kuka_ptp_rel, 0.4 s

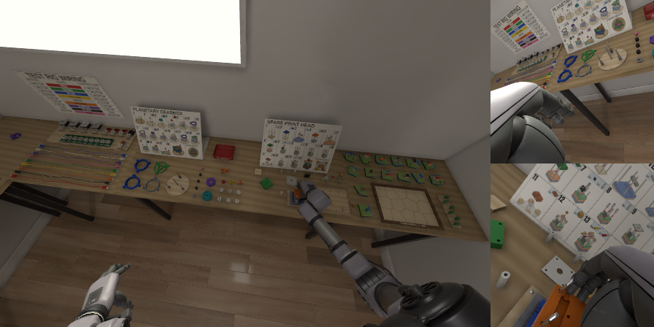R joints -10 20 83 -5 -42 44, 403 -462 76, 2 0 -100, 85 -53 1, 53, tips 15 12 124, 24 80 125, 5 80 125, -14 80 122, -34 75 110. L joints -19 19 133 11 -76 13, 369 320 271, 0 0 -100, -100 0 0, 96, tips 15 12 123, 26 -105 124, 5 -106 125, -16 -106 122, -40 -102 103. Torso joints 762. Base. Head -28 58. Camera 221 -32 961, 47 -25 -85, -47 -88 0

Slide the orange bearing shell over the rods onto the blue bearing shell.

R: PTP_REL {A1 2.25, A2 -1.87, A3 -7.81, A4 -2.41, A5 5.68, A6 0.56}
R: GRIP(38.0)
L: PTP_REL {A1 -0.05, A2 0.10, A3 0.01, A4 0.04, A5 0.04, A6 0.07}
